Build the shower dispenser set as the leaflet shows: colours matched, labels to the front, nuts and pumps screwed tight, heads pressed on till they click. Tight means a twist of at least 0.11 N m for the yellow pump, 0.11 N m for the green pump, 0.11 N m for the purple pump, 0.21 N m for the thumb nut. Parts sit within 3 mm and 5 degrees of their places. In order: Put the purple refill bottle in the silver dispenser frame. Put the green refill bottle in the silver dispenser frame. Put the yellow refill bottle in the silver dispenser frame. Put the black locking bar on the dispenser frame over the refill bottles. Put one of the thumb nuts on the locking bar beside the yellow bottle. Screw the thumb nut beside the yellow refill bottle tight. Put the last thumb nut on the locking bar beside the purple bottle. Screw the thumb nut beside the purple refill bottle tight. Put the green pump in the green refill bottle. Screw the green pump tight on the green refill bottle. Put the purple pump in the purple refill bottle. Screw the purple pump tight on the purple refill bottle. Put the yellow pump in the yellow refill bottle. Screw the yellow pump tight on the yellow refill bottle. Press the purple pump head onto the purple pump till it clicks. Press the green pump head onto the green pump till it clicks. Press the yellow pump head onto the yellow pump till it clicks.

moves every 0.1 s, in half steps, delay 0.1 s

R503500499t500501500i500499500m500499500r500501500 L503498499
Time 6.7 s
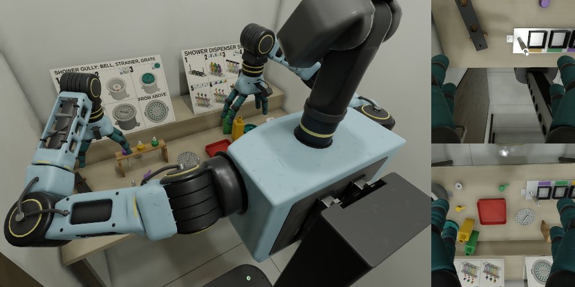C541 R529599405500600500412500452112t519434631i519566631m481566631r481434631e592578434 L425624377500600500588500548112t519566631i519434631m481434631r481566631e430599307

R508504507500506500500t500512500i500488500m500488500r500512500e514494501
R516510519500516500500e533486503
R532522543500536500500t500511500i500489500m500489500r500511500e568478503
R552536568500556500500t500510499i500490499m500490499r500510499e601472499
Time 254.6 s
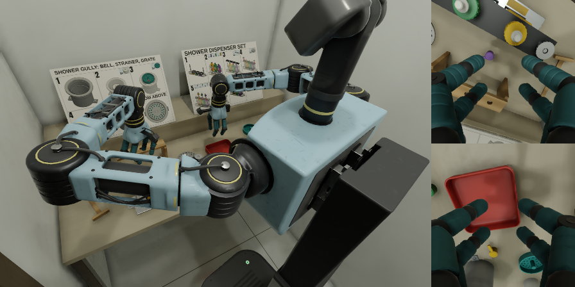C541 R510659456500600500465500594031t518476631i519524631m481524631r481476631e586594459 L445640395500600499455500411039t519527631i519472631m481473631r481527631e440577318

L483514526501346503500e501502530
L483524526501346503500e502506529
L483536526501346503500e502510533
L483546526502348501500
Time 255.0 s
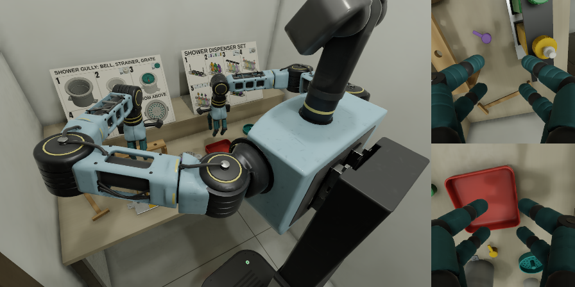C541 R510659456500600500465500594031t518476631i519524631m481524631r481476631e586594459 L442643399500600499535499406039t519527631i519472631m481473631r481527631e440578323

L484550524502360501500
L487554521502376501500
L492548514500406500500
L494538509502436501500
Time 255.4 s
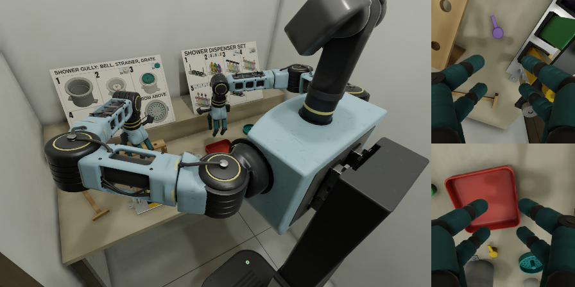C541 R510659456500600500465500594031t518476631i519524631m481524631r481476631e586594459 L439651403501600500589499454039t519527631i519472631m481473631r481527631e441580327

L499524504502464501500
hold
hold
hold
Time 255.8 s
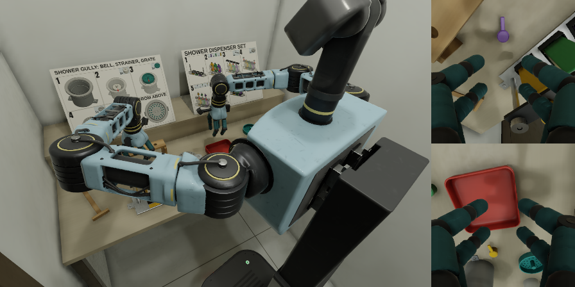C541 R510659456500600500465500594031t518476631i519524631m481524631r481476631e586594459 L438655404501600500596499474039t519527631i519472631m481473631r481527631e441583329

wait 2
L503506499499500502500
L503516499
L503532499
L501544498e503512514
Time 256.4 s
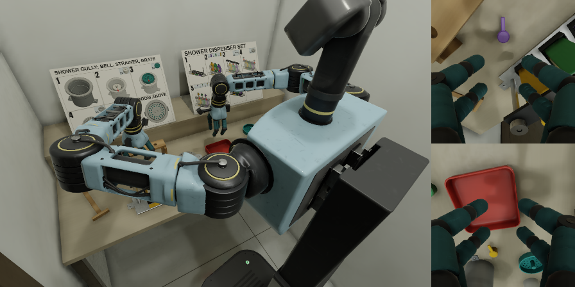C541 R510659456500600500465500594031t518476631i519524631m481524631r481476631e586594459 L439656404500600500597500474039t519527631i519472631m481473631r481527631e441583329

L501552498
L503558497
L503560497
L503562497
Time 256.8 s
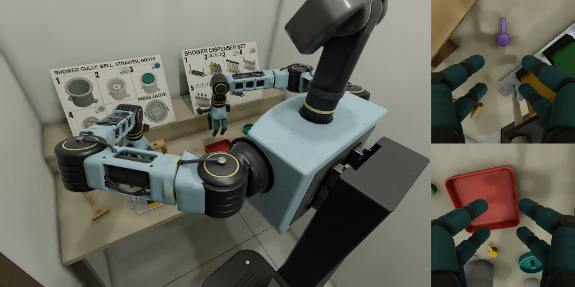C541 R510659456500600500465500594031t518476631i519524631m481524631r481476631e586593459 L438663404500600500597500474039t519527631i519472631m481473631r481527631e442585331

L503560499
L503562499
L503560499
L501560498
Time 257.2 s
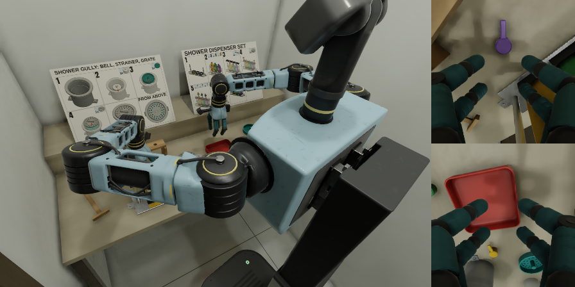C541 R510659456500600500465500594031t518476631i519524631m481524631r481476631e586593459 L439673404500600500597500475039t519527631i519472631m481473631r481527631e442590333

L501560498
L501558498
L503548497
L503536497e505512519
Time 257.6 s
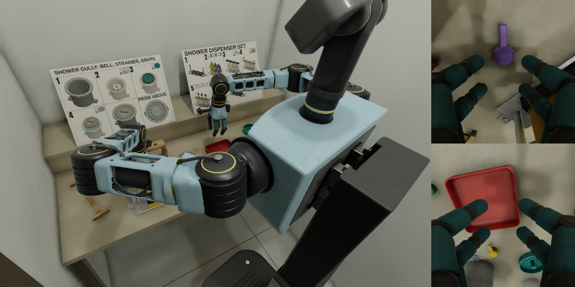C541 R510659456500600500465500594031t518476631i519524631m481524631r481476631e586593459 L438683404500600500597500475039t519527631i519472631m481473631r481527631e444594335

L503520499e503506514
hold
hold
hold
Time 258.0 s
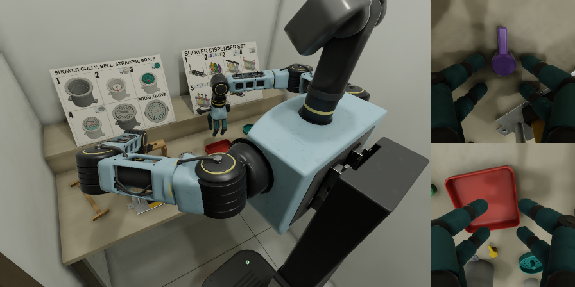C541 R510659456500600500465500594031t518476631i519524631m481524631r481476631e586594459 L439687404500600500597500474039t519527631i519472631m481473631r481527631e444596336

hold
Lt500495500i500506500m500505500r500495500
L503498497
Lt500495500m500505500r500495500
Lt500495500i500506500m500505500r500495500
Lt500495500i500506500m500505500r500495500
